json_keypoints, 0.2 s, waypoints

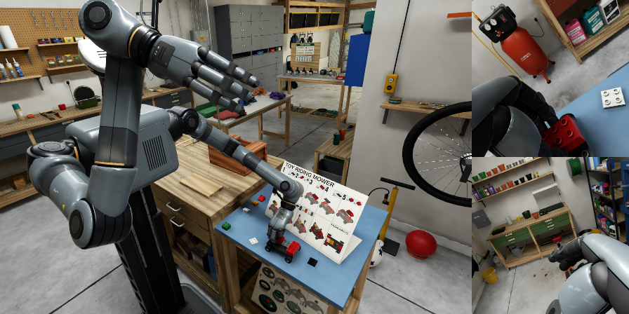R 537 13 1608, 33 75 -57, 91 -41 -1, 96, tips 17 -13 122, 29 106 123, 6 107 125, -18 107 121. L 407 359 887, -2 -1 -100, -3 100 -1, 25, tips 17 -24 123, 25 -66 125, 6 -66 124, -14 -43 57. Base. Camera 832 -306 1687, -61 65 -46, 75 66 -7
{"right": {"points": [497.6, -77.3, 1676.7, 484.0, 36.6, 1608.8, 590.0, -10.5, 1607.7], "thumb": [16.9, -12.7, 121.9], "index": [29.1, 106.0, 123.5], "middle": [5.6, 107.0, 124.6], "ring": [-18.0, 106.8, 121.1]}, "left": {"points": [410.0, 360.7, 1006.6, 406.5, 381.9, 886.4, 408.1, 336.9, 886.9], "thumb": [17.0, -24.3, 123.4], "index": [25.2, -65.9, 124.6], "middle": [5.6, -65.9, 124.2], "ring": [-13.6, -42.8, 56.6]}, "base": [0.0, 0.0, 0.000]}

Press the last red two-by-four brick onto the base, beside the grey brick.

{"right": {"points": [496.9, -77.7, 1677.4, 483.3, 36.4, 1609.9, 589.3, -10.7, 1608.6], "thumb": [16.8, -12.7, 121.9], "index": [29.1, 105.9, 123.5]}, "left": {"points": [410.1, 360.3, 1001.1, 407.3, 374.5, 881.0, 408.3, 344.2, 881.3], "thumb": [22.3, -64.8, 106.3], "index": [23.2, -44.4, 116.6], "middle": [5.6, -47.2, 115.8], "ring": [-13.4, -42.7, 56.7]}, "base": [-0.9, 0.0, 0.000]}
